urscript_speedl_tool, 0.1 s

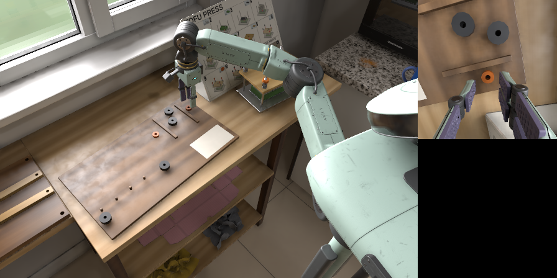R -62 809 875, 0 100 0, -52 0 85, 35. Base. Camera 864, 0 76 65, 100 -1 0

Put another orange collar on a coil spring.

speedl(in_tool([0.008, 0.004, 0.017, 0.00, 0.00, 0.00]), a=5)
rq_move(182)
set_base([0.000, 0.000, 0.00])
